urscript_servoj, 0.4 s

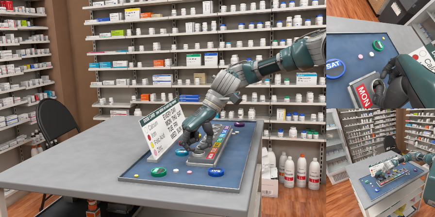R joints 64 43 -76 117 39 -78 63, 521 -58 39, 0 -1 -100, 98 18 -1, 7, tips 17 31 106, 18 62 108, 7 44 65, -10 42 57, -22 41 53. Torso joints 705. Base. Camera 701 883 379, -9 -97 -21, -99 10 -5
servoj([1.1187, 0.7498, -1.3244, 2.0450, 0.6784, -1.3540, 1.0926])
rq_move(235)
set_thumb([0.017, 0.031, 0.106])
set_index([0.018, 0.062, 0.108])
set_middle([0.007, 0.044, 0.065])
set_ring([-0.010, 0.042, 0.057])
set_little([-0.022, 0.041, 0.053])
set_torso([0.705])
set_base([0.000, 0.000, 0.0000])

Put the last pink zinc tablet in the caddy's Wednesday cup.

servoj([1.1470, 0.5662, -1.3353, 1.8840, 0.6635, -1.3742, 1.0882])
rq_move(220)
set_thumb([0.017, 0.027, 0.107])
set_index([0.017, 0.067, 0.108])
set_middle([0.007, 0.043, 0.073])
set_ring([-0.010, 0.040, 0.064])
set_little([-0.021, 0.039, 0.056])
set_base([0.000, 0.000, 0.0001])
